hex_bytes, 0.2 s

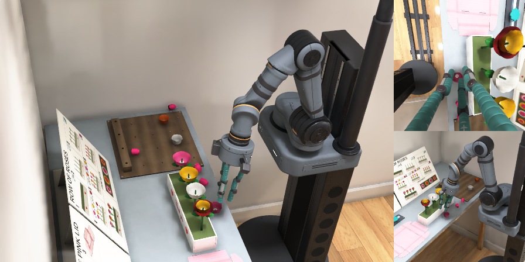R 140 1230 1192, -15 97 -20, -52 -25 -81, 27. Base. Camera 1332, 3 63 77, 100 -5 0

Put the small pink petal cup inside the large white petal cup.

7E37DD7F88298694DC9AE800800800
